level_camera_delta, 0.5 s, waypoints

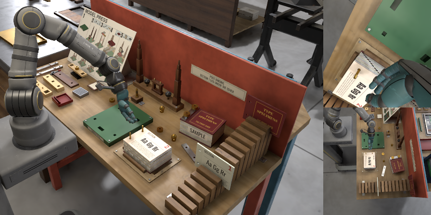R -87 758 938, 56 18 -81, 0 97 22, 9, tips 12 28 104, 18 49 105, 4 50 105. Base. Camera 1765, 2 60 80, 100 -3 0

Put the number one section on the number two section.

R592475447551505449501t500500500i500500500m500500500 B500500500
